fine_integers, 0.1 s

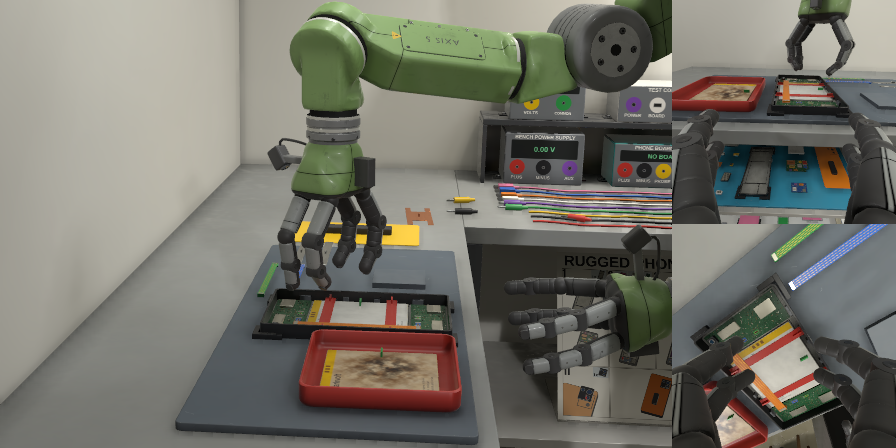R 514 -66 58, -1 1 -100, -53 -85 0, 69, tips 18 -48 147, 18 37 139, -18 39 141, -18 -39 141. L 303 4 27, 99 1 -17, 1 -100 0, 126, tips 18 74 147, 18 -74 147, -18 -74 146, -18 74 147. Base. Camera 428 1026 379, 7 -97 -24, -100 -8 1
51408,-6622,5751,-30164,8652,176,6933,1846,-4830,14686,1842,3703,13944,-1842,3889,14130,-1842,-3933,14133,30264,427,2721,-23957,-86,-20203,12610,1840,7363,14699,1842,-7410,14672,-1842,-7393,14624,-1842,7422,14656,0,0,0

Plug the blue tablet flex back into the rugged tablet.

52252,-8469,5752,-29357,11122,81,5181,1846,-3940,14086,1842,2653,13080,-1842,2787,13055,-1842,-2777,13059,30266,429,2721,-23959,-92,-20204,12610,1840,7355,14702,1842,-7356,14685,-1842,-7363,14635,-1842,7381,14709,2,0,-1
